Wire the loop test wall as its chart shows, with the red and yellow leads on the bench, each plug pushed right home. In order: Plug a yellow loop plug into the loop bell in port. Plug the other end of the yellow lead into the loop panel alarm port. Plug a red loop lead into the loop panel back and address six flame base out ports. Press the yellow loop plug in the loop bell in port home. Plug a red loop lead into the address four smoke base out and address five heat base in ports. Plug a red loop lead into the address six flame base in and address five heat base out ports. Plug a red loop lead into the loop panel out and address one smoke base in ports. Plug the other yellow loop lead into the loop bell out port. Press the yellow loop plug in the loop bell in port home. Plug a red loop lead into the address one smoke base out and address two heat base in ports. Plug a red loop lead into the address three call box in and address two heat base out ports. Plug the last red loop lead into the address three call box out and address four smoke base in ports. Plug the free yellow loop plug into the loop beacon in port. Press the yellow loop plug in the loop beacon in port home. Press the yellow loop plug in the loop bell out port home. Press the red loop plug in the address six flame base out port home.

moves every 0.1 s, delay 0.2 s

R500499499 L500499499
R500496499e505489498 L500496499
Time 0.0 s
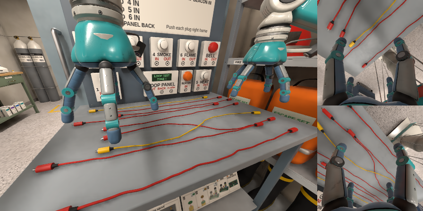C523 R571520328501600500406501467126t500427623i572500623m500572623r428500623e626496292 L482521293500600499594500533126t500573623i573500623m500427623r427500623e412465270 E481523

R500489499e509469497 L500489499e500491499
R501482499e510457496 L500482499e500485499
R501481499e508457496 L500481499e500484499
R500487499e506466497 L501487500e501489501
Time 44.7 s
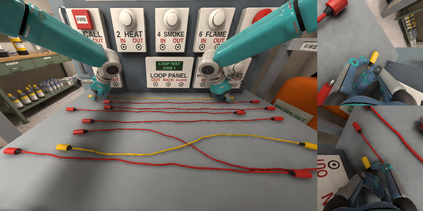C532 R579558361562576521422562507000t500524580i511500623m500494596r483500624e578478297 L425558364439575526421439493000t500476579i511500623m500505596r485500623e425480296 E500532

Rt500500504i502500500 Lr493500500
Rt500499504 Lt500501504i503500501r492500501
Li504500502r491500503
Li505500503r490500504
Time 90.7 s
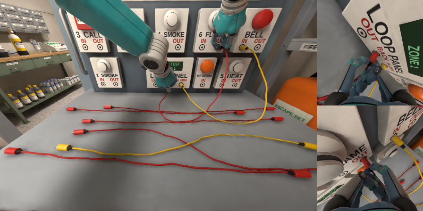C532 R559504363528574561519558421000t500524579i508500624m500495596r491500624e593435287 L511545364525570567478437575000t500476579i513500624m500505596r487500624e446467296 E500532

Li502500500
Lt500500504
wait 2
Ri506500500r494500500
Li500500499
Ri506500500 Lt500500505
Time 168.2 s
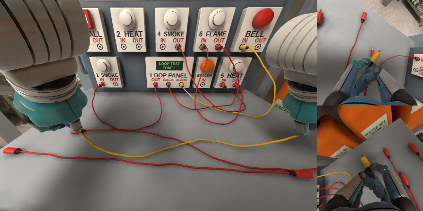C532 R584538293569571514434569471000t500524580i508500624m500495597r492500624e602453289 L448538296454580537426442534000t500476580i506500623m500505597r490500625e418451294 E500532

R472492514496473497500 L507491514504511497500
R472492516496473496500 L507491514504511497500
R471492518497472496500 L507492515504511498500
R472492519497472497500 L507492516504511498500
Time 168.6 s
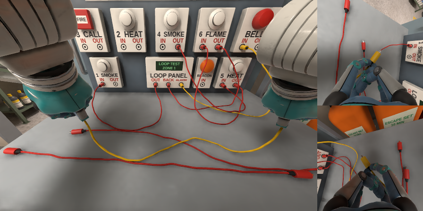C532 R571535300561569538456570444000t500524579i508500624m500495596r492500624e591450293 L451535303464580548431443543000t500476580i505500623m500505596r490500625e415448293 E500532

R473492519496473497500 L507492516504511497500
R473491519496473497500 L507492515503512497500
R473491518497473496500 L507492515503512497500
R474492516497473496500 L507491514504511497500
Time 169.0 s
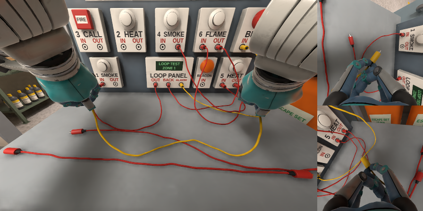C532 R559532309545569556486568428000t500524580i508500624m500495597r492500624e585445293 L455532310476578557436443552000t500476580i505500623m500505597r490500625e412445291 E500532

R473492514496472497500 L507491513504511498500
R473492512496472497500 L507492512504511498500
R474491510497473497500 L507492511504511497500
R476492507497475497500 L506492510503510497500
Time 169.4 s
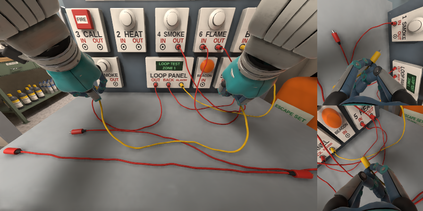C532 R547529316523571567520564426000t500524580i508500624m500495597r492500624e584440291 L458529316489576564444442559000t500476580i505500623m500505597r490500625e408443289 E500532

R479493504497478497500e499487495 L506493508503509498500
R484495503498484498500 L504495506502507499500
R490496503499489499500 L503496503501505499500
R495497502 L501497502
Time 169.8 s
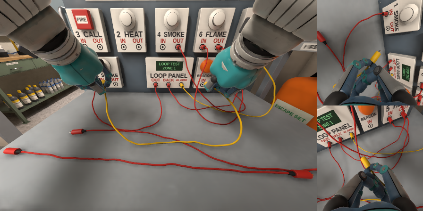C532 R537527319504573569545560434000t500524580i508500624m500495597r492500624e583435289 L461527320500573568450441563000t500476579i505500623m500505596r490500625e404442288 E500532

hold
R499498499500500500500
hold
R500499499 B500500499
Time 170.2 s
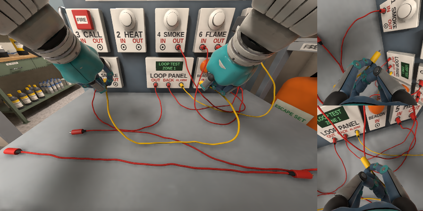C532 R536527319501573568549559436000t500524580i508500624m500495597r492500624e584434289 L461527321502573568451441564000t500476580i505500623m500505597r490500625e404442287 E500532

B500500492
B500500477
B500500460
R502498498 L502499498 B500499447
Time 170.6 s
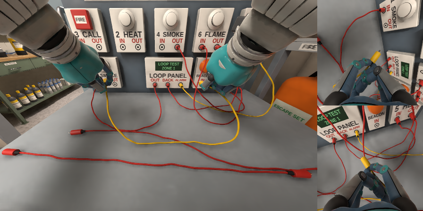C532 R536527319501573568549559436000t500524579i508500624m500495596r492500624e584434289 L461527321502573568451441564000t500476580i505500623m500505596r490500625e404442287 E500532

L502499500 B500497439
B500495433
B500493431
B500491434
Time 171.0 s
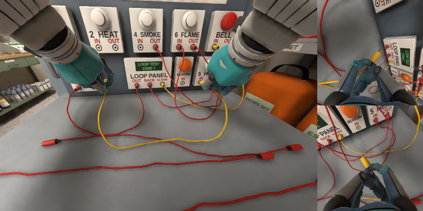C532 R536527319501573568549559436000t500524580i508500624m500495597r492500624e584434289 L462527321502573568451441564000t500476580i505500623m500505597r490500625e404442287 E500532

B500489442
B500486453
B501485466
B502483480
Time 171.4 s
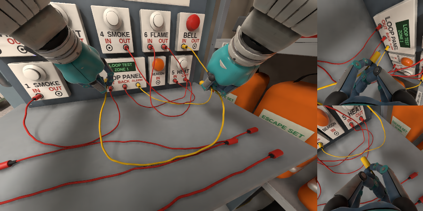C532 R536527319501573568549559436000t500524580i508500624m500495597r492500624e584434289 L462527321501573568451441564000t500476580i505500623m500505597r490500625e404442287 E500532

hold
L499498498
R499498499
hold
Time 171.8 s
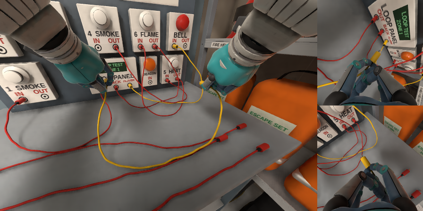C532 R536527319501573568549559436000t500524580i508500624m500495597r492500624e584434289 L461527321502573568451441564000t500476579i505500623m500505596r490500625e404442287 E500532

hold
R500499499
hold
hold
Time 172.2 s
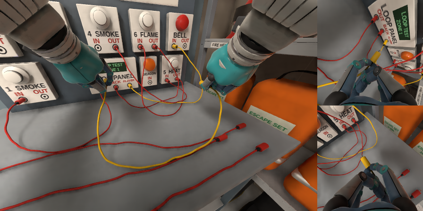C532 R536527319501573568549559436000t500524580i508500624m500495597r492500624e584434289 L461527321502573568451441564000t500476580i505500623m500505597r490500625e404442287 E500532

L500499499
B500500500
R499496503 L505500501
R498492508 L513501503
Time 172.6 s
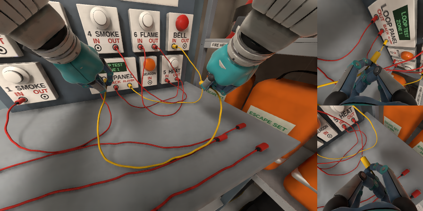C532 R536527319501573568549559436000t500524579i508500624m500495597r492500624e584434288 L461527321501573568451441564000t500476580i505500623m500505596r490500625e404442287 E500532

R494487521 L524506510
R491483533 L536511517
R492478541 L547513520
R496475546500499500500 L554513522
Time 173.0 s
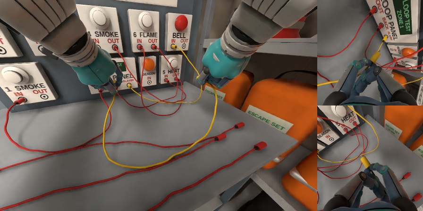C532 R534522328501573568549559436000t500524580i508500624m500495597r492500624e583431287 L471530325501573568451441564000t500476580i505500623m500505597r490500625e413445291 E500532

R502474551 L555515524501499500500
R509474553 L553515527
R514477553 L541514530500500500500e541521502
R515480552 L525512535
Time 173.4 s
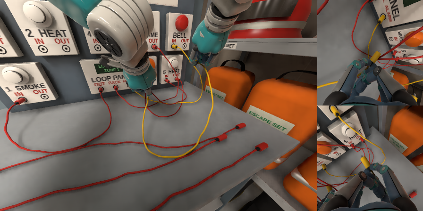C532 R534512350501573568549559436000t500524580i508500624m500495597r492500624e584429286 L494537336500573568450441563000t500476580i505500623m500505597r490500625e434456296 E500532

R513484549 L507511540
R508488546 L493511543
R501492539 L486509541
R496496531e484516510 L486507533501501500500
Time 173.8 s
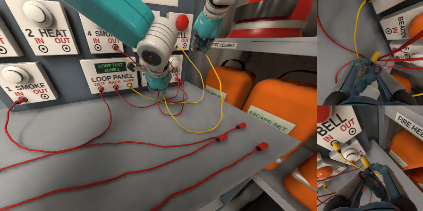C532 R539506372501573568549559436000t500524580i508500624m500495597r492500624e582433288 L499543353500573568450441564000t500476579i505500623m500505596r490500625e441463296 E500532

R495497521 L489504523
R496497513 L493502515
R498498506500500500500 L497501507
L499499502
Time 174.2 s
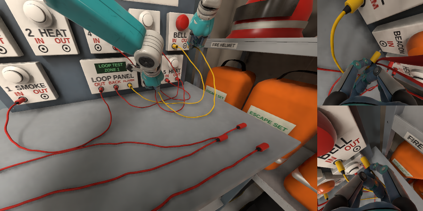C532 R538505382501573568549559436000t500524580i508500624m500495597r492500624e577439292 L494546364501573568451441564000t500476580i505500623m500505597r490500625e440468297 E500532

hold
hold
hold
hold
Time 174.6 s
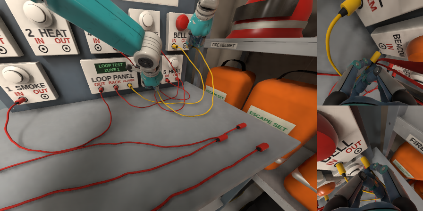C532 R537505383501573568549559436000t500524579i508500624m500495597r492500624e577439292 L494546365501573568451441564000t500476580i505500623m500505596r490500625e440468297 E500532

L500498500
R499498502 L498497502498500499500
R498497506 L497497505496500499500
R496497508 L496497506497500499500
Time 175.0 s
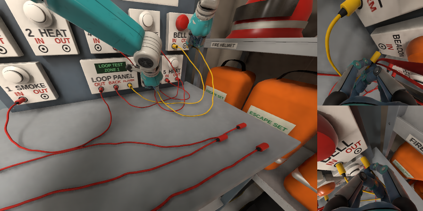C532 R537505384501573568549559436000t500524580i508500624m500495597r492500624e576440292 L494546366501574568451442565000t500476580i505500623m500505597r490500625e440468297 E500532

R496498508 L497497506498501499500
R497498506 L497497505499500499500
R498498505 L497498504
hold
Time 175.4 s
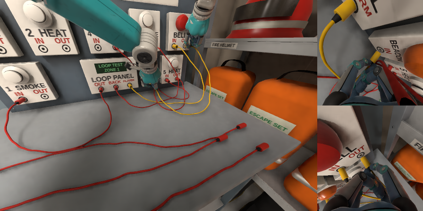C532 R536505387501573568549559436000t500524580i508500624m500495597r492500624e574443293 L492545368503576565450445567000t500476580i505500623m500505597r490500625e439469297 E500532

Li502500500r506500496
Ri498500499r503500498 L499499501i504500500
Ri497500498r502500498 Li504500500r507500495
Ri496500497 Li501500500r508500495
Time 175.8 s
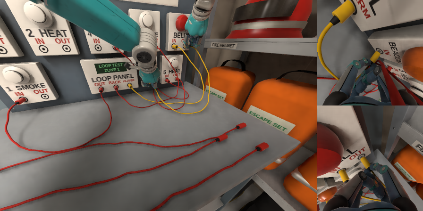C532 R536505388501573568549559436000t500524580i508500624m500495597r492500624e573444294 L492545369503576565450445567000t500476579i509500624m500505596r492500624e439469297 E500532

Rt500499504i493500496r503500497 Lt500501504i497500499r508500495
Ri492500496r505500496 Li492500498r507500497
Ri491500496r508500496 Li496500499r496500503
hold
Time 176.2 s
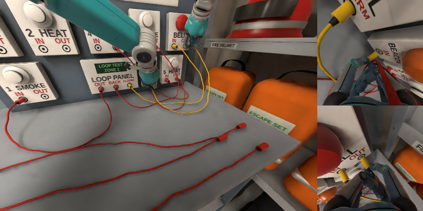C532 R536505388501573568549559436000t500523579i508500623m500495597r491500623e573444294 L492545369503576565450445567000t500476579i509500624m500505597r499500620e439469297 E500532

Lt500500505
R499498500 Lr498500501
R498498502t500500506i499500500r505500499 L500498501t500500506
R497497504r507500499 L500497504
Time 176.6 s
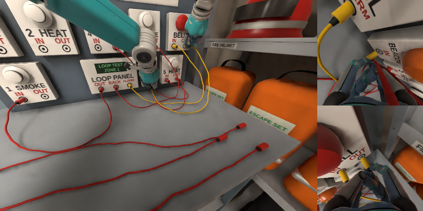C532 R536505388501573568549559436000t500523579i507500623m500494596r491500624e573444294 L492545369503576565450445567000t500476579i507500623m500505596r494500623e439469297 E500532

R497497507i498500499 L499497507
R496498509t500500504i496500498r509500497 L497498508
R496499508i494500497r509500496 L497500507t500501504
R497499506i491500495r509500495
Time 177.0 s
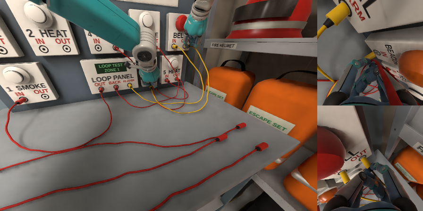C532 R535504390501573568549559436000t500524580i509500624m500495597r493500624e571446295 L491545372502576565450445566000t500476580i507500623m500505597r494500623e440470297 E500532

R499498504 L501499500
R501498501 L501499497
L500499497t500500505
hold
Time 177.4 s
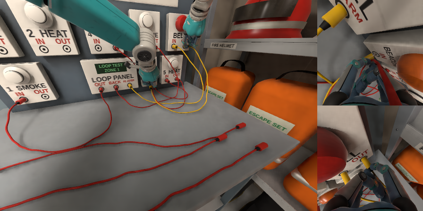C532 R535505390501573568549559436000t500524579i509500624m500495597r492500624e572446295 L492545372503576565450445567000t500477579i507500623m500506596r494500623e440470297 E500532

Lt500500506
hold
hold
Ri506500500r494500500
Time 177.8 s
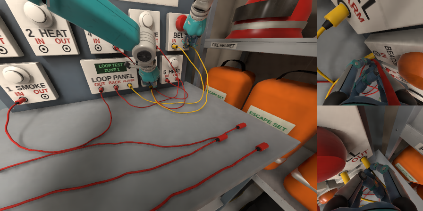C532 R535505390501573568549559436000t500524579i509500624m500495597r492500624e572445295 L492545371503576565450445567000t500476580i507500623m500506596r493500623e440470297 E500532

Lt500501504
R500498501i506500500r494500500
Ri507500501r493500500
Ri503500501r492500501
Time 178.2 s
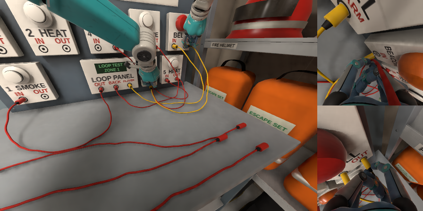C532 R535504390501573568549559436000t500524580i513500623m500495597r488500624e572445294 L492545371503576565450445567000t500477579i507500623m500505597r493500623e440470297 E500532

Rt500500505i501500500 Lt500500505
Rr498500501
Ri500500499r501500499 Lt500500506
Rr502500499
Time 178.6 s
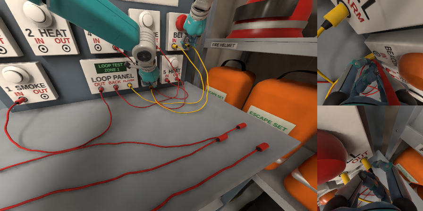C532 R535504390501573568549559436000t500524579i516500624m500495597r481500624e572446294 L492545371503576565450445567000t500476579i507500623m500506596r493500623e440470297 E500532

hold
hold
Rt500499504 L502497497t500501504
L503496493
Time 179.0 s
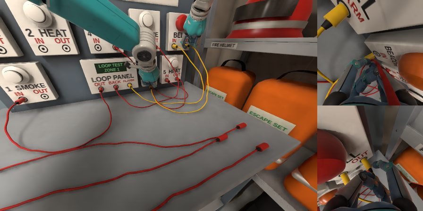C532 R535504390501573568549559436000t500524580i516500623m500495597r483500624e572446294 L492545371503576565450445567000t500476580i507500623m500505597r493500623e440470297 E500532

L504494489e500491500
Rt500500505 L505493486e500489500
L507491481t500500505
L509490476
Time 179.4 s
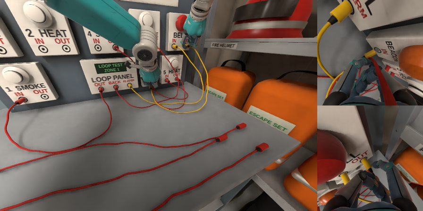C532 R535505390501573568549559436000t500524579i516500623m500495597r483500624e572446294 L493543367503576565450445567000t500477579i507500623m500506596r493500623e440467297 E500532

L511488472t500500506
L513488469
L513487464
L514486460
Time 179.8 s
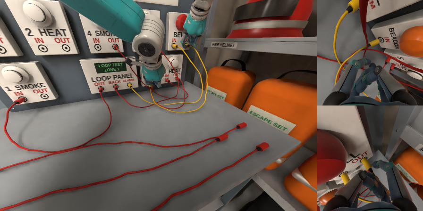C532 R535504390501573568549559436000t500524580i516500623m500495597r483500624e572445294 L498539356503576565450445567000t500476580i507500623m500506596r493500623e439461296 E500532

Rt500499504 L515486458t500500504e507484497
L514487458t500501504e511483496
L512489465
Rt500500505 L508492475
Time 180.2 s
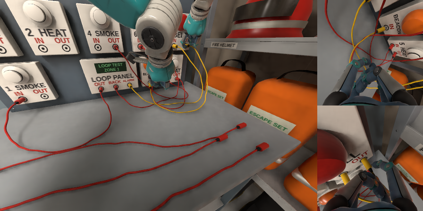C532 R535504390501573568549559436000t500524579i516500623m500495597r483500624e572445294 L504533339503576565450444566000t500476580i507500623m500505597r493500623e442454295 E500532

L504496487t500500505
hold
Lt500500506
L500498499
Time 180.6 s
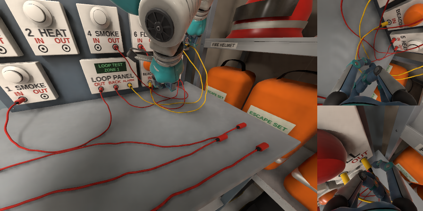C532 R535504390501573568549559436000t500524579i516500623m500495597r483500624e572445294 L506532333502576565450445566000t500476579i507500623m500506596r493500623e444452295 E500532

hold
hold
Rt500499504 Lt500501504
hold
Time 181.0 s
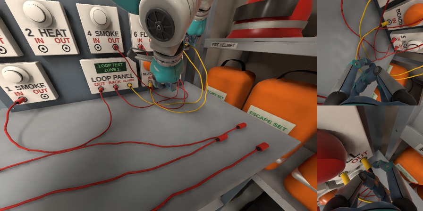C532 R535504390501573568549559436000t500524580i516500623m500495597r483500624e572445294 L506532333502576565450445566000t500476580i507500623m500505597r493500623e443452295 E500532

Li506500500m500506499r494500500
Rt500500505 Lm500506489
Li506500500m500507489r494500500
Rt500500506 Li507500500m500507489r493500500
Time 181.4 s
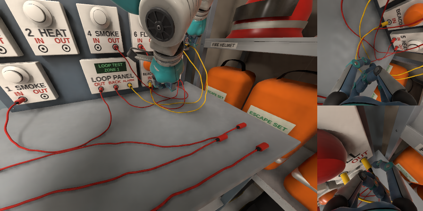C532 R535504390501573568549559436000t500524579i516500623m500495597r483500624e572445294 L506532333502576565450445566000t500477580i510500623m500506598r490500623e443452294 E500532

Lt500499505m500506489
hold
hold
Rt500499504 Lm500506490
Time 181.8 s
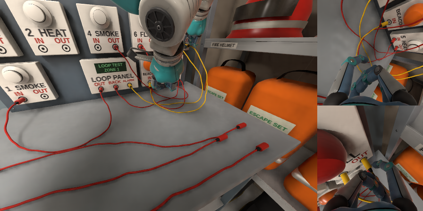C532 R535504390501573568549559436000t500524580i516500623m500495597r483500624e572445294 L506532333502576565450445566000t500477579i516500623m500506596r484500623e443452295 E500532

Lt500500504
hold
hold
R500494495t500500505 L495497489499498502500
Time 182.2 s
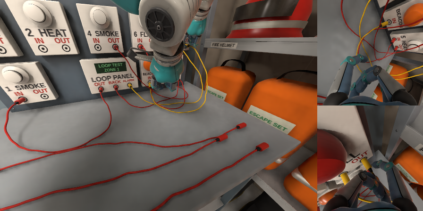C532 R535504390501573568549559436000t500524579i516500623m500495597r483500624e572445294 L506532333502576565450445566000t500476580i517500623m500505596r483500623e443452295 E500532

R500490489 L490495476498495504500
R499485482e506477492 L483492461496491507500t500500505
R495483477 L477491449495489510500m500506490
R486486475 L474490443495487511500
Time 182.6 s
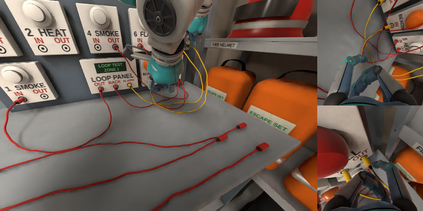C532 R534501386501573568549559436000t500524579i516500623m500495597r483500624e574440293 L502530323493578562448444565000t500476579i517500623m500506596r483500623e444449294 E500532

R479492477 L473490442495486512500
R476499485 L473490443495487512500e514490494
R475504492t500499504 L474491445495487511500t500500504e515492494
R481506497 L479493456495489509500
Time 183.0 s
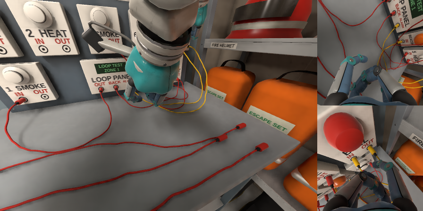C532 R527499377501573568549559436000t500524580i516500623m500495597r483500624e572434290 L490526299470579554447439559000t500476580i517500623m500505596r483500623e449444291 E500532

R489505500 L486494470497492507500
R496502501t500500505 L493496484
L498498494
Rt500500506 L500499498t500500505
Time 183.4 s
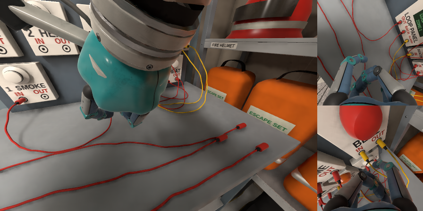C532 R521501377501573568549559436000t500524579i516500623m500495597r483500624e567436291 L483524286457577546446437556000t500476579i517500623m500505596r483500623e453443290 E500532

hold
R500499499
Lt500500506
Rt500499504
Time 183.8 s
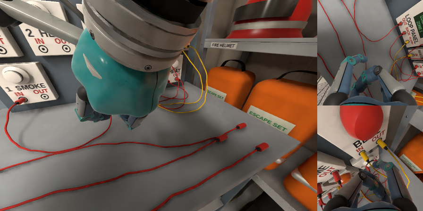C532 R521501377501573568549559436000t500524580i516500623m500495597r483500624e567436291 L483524285456577546446437556000t500476579i517500623m500505595r483500623e453443290 E500532

Lt500501504
Lm500506490
R500501502
R499503506t500500505
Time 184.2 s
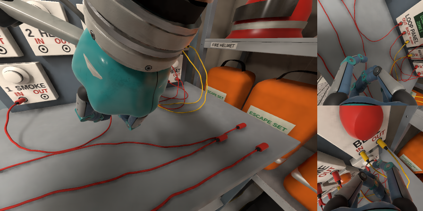C532 R521501377501573568549559436000t500524579i516500623m500495597r483500624e567436291 L483524285456577546446437556000t500476579i517500623m500505596r483500623e453443290 E500532

R498505508 Lm500506490
R498506509 Lt500500505
R499506508
R499505507
